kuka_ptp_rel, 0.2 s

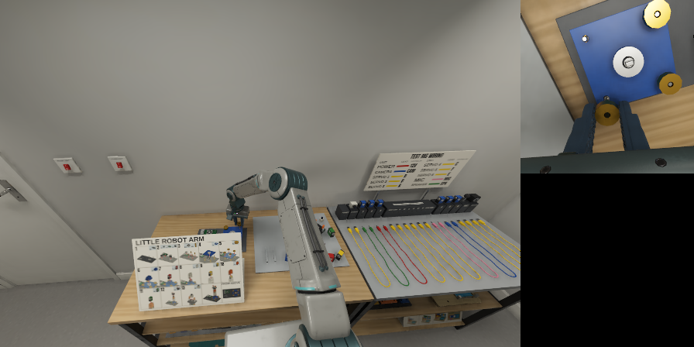R joints 2 62 32 80 -39 49 -120, 641 176 95, 0 0 -100, 31 95 0, 24. Torso joints 588. Base. Camera 11 140 857, 81 -10 -57, -12 -99 0

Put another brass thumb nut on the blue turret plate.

PTP_REL {A1 -0.18, A2 0.36, A3 -0.13, A4 -0.31, A5 -0.06, A6 -0.08, A7 0.02}
GRIP(0.4)
